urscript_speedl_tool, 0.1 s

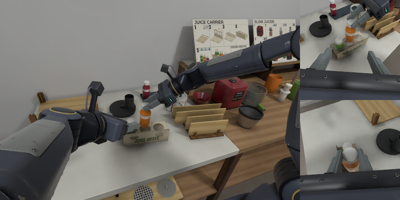R 5 385 534, -78 63 0, -1 -1 100, 33. L -72 336 377, 35 55 76, 91 0 -42, 80. Base. Camera 569, 3 56 83, 100 -5 0

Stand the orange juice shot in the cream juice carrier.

speedl(in_tool([-0.063, -0.001, 0.050, 0.06, 0.03, 0.05]), a=5) # right
rq_move(255) # right
speedl(in_tool([0.000, 0.000, 0.000, 0.00, 0.00, 0.00]), a=5) # left
rq_move(69) # left
set_base([0.000, 0.000, 0.00])
